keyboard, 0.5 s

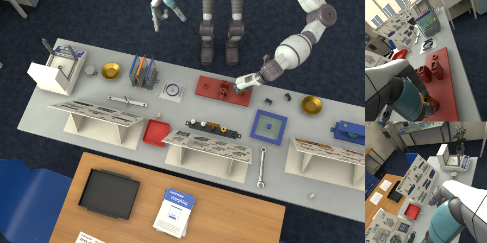R -144 1437 999, 33 61 -72, -90 43 -5, 83, tips 21 -14 152, 22 125 154, 8 55 93. L 210 1862 853, -2 100 -5, 99 2 12, 8, tips 27 -39 153, 23 -79 154, 9 -56 79. Base. Camera 1933, -6 94 34, 100 6 0

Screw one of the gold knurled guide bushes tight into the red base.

R> x1 L> a1 e9 x8 thumb 0 3 1 index 0 -3 1
